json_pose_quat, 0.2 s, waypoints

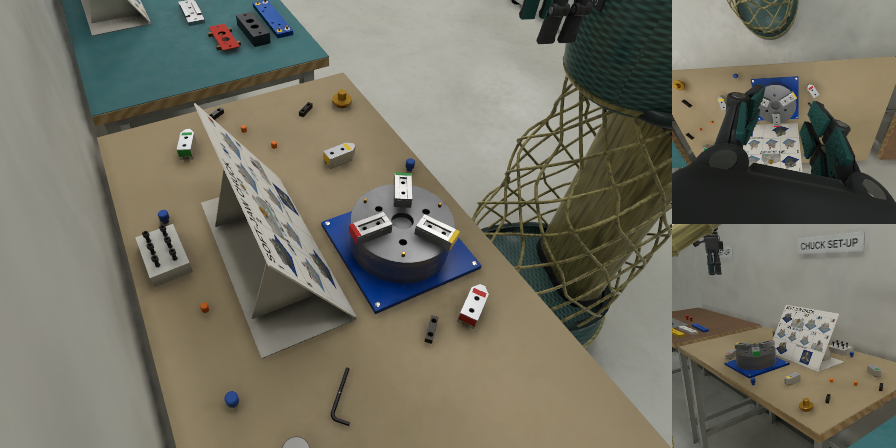R 462 268 497, 0 0 -100, 6 100 0, 59. Base. Camera 866 880 832, -11 -64 -76, -99 16 1
{"arm": {"position": [0.462, 0.268, 0.497], "rotation": [0.001, 0.029, 1.000, 0.000], "gripper": 0.059}, "base": [0.000, 0.000, 0.000]}

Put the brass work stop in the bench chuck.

{"arm": {"position": [0.513, 0.132, 0.407], "rotation": [0.002, 0.173, 0.985, -0.001], "gripper": 0.038}}
